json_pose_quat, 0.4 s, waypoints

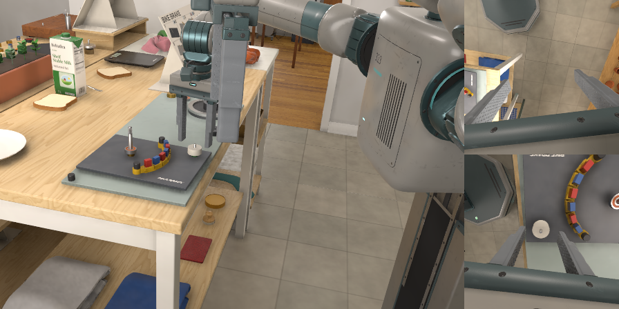R 474 -272 68, 0 0 -100, 88 -47 0, 64. L 460 243 353, 0 0 -100, 0 100 0, 128. Base. Camera 514 784 565, -12 -88 -45, -99 9 7
{"right": {"position": [0.474, -0.272, 0.068], "rotation": [0.001, 0.857, 0.515, 0.000], "gripper": 0.064}, "left": {"position": [0.460, 0.243, 0.353], "rotation": [0.001, 0.001, -1.000, 0.000], "gripper": 0.128}, "base": [0.000, 0.000, 0.000]}

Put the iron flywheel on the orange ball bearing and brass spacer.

{"right": {"position": [0.446, -0.434, 0.097], "rotation": [0.001, 0.873, 0.488, -0.001]}, "left": {"position": [0.459, 0.242, 0.353]}}
